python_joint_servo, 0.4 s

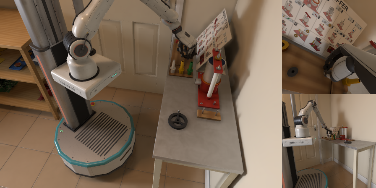R joints -64 37 95 -65 40 82, 434 576 795, 0 0 -100, 97 25 0, 20, tips 21 45 176, 34 89 178, 8 85 177, -14 59 80, -31 59 72. Torso joints 457. Base. Camera 840 -543 1594, -40 57 -71, 82 57 -1
arm.servo_j([-1.123, 0.654, 1.656, -1.134, 0.692, 1.440])
arm.gripper.move(0.020)
arm.move_thumb(0.021, 0.045, 0.176)
arm.move_index(0.034, 0.089, 0.178)
arm.move_middle(0.008, 0.085, 0.177)
arm.move_ring(-0.014, 0.059, 0.080)
arm.move_little(-0.031, 0.059, 0.072)
torso.move(0.457)
base.move(0.000, 0.000, 0.000)

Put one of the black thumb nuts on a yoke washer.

arm.servo_j([-1.093, 0.637, 1.620, -1.064, 0.695, 1.320])
arm.gripper.move(0.005)
arm.move_thumb(0.023, 0.061, 0.171)
arm.move_index(0.032, 0.080, 0.176)
arm.move_middle(0.008, 0.079, 0.175)
arm.move_ring(-0.014, 0.062, 0.079)
arm.move_little(-0.030, 0.059, 0.073)
